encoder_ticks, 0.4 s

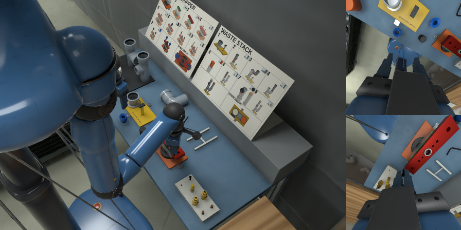R joints -7 -11 115 0 -104 -121, 364 -184 153, 0 0 -100, 79 61 0, 9. L joints -18 -12 124 0 -113 28, 338 131 201, 0 0 -100, 18 -98 0, 57. Torso joints 795. Base. Camera -120 -689 1204, 44 47 -77, 72 -69 0
1974,1926,3352,2045,866,670,9,1842,1916,3461,2047,766,2370,57,795,0,0,2048

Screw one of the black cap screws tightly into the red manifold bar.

1836,2017,3264,2047,863,361,0,1842,1916,3461,2048,766,2370,57,795,0,0,2048
